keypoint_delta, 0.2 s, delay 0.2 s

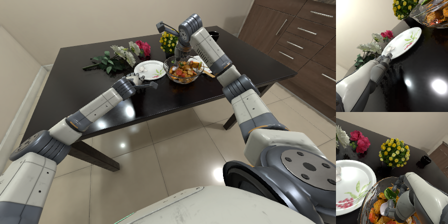R 42 325 550, -18 98 4, 18 -1 98, 13, tips 17 27 107, 18 65 108, 6 45 63, -10 43 57, -22 42 51. L -160 421 437, -4 96 26, 17 27 -95, 30, tips 55 -104 74, 27 -144 97, 4 -153 101, -17 -145 97, -40 -122 85. Camera 1143, 0 81 59, 100 0 0

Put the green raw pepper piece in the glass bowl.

R505512497501500503499500495t500501498i501496498m500499502r500499501l501499501 L500501501498500502500503494t500500500i499503504m500500500r500501501l500500500
